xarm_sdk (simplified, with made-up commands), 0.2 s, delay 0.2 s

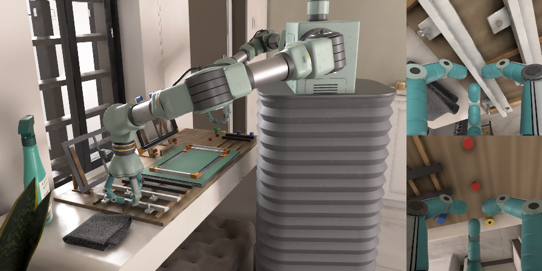R 351 -391 70, 6 6 -100, 42 -91 -3, 24, tips 0 -20 133, 18 10 133, -18 10 133. L 578 315 27, 0 0 -100, -36 -93 0, 23, tips 0 20 133, 17 -10 132, -17 -10 132. Base. Camera 277 1267 504, 9 -96 -28, -100 -8 -3
right.set_servo_cartesian([351.0, -391.5, 70.1, -178.1, -4.7, 24.9])
right.set_gripper_position(143)
right.move_thumb(0.0, -19.5, 132.7)
right.move_index(17.6, 9.7, 132.5)
right.move_middle(-17.5, 9.9, 132.9)
left.set_servo_cartesian([578.1, 315.3, 27.0, -180.0, 0.2, -20.8])
left.set_gripper_position(138)
left.move_thumb(0.0, 19.9, 132.6)
left.move_index(16.9, -9.5, 132.1)
left.move_middle(-16.9, -9.5, 132.0)
base.move(0.0, 0.0, 0.0)

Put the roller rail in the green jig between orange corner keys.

right.set_servo_cartesian([338.6, -475.2, 23.7, -176.2, -6.3, 39.9])
right.set_gripper_position(142)
right.move_thumb(0.0, -19.8, 132.5)
right.move_index(17.3, 9.7, 132.3)
right.move_middle(-18.0, 10.1, 132.9)
left.set_servo_cartesian([578.4, 315.2, 27.3, -180.0, 0.2, -20.8])
left.set_gripper_position(140)
left.move_index(17.2, -9.7, 132.2)
left.move_middle(-17.2, -9.7, 132.2)
